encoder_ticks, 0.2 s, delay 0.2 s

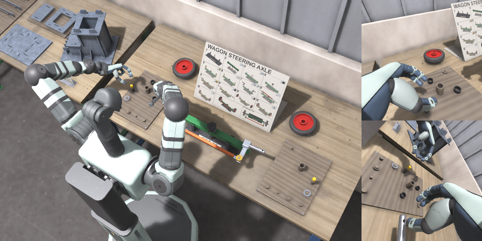R joints 149 -3 38 110 -2 -9 -29, 434 92 154, 0 1 -100, 51 86 1, 36, tips 13 15 104, 20 64 105, 5 63 105, -8 34 56. L joints 170 49 -26 118 -15 -19 -25, 451 310 131, -1 -64 -77, -100 0 2, 36, tips 13 -15 104, 20 -63 106, 5 -64 105, -9 -33 55. Torso joints 706. Base. Camera -315 -722 1743, 37 36 -86, 54 -83 -11
3743,2009,2480,3300,2029,1947,1720,36,13,15,104,20,64,105,5,63,105,-8,34,56,3980,2610,1757,3386,1872,1826,1764,36,13,-15,104,20,-63,106,5,-64,105,-9,-33,55,706,0,0,2048

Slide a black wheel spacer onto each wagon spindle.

3749,2015,2479,3310,2028,1952,1719,36,13,15,104,20,63,105,5,63,105,-8,34,56,3988,2606,1753,3396,1873,1831,1764,36,13,-15,104,19,-64,106,5,-64,105,-9,-34,55,706,20,27,2049
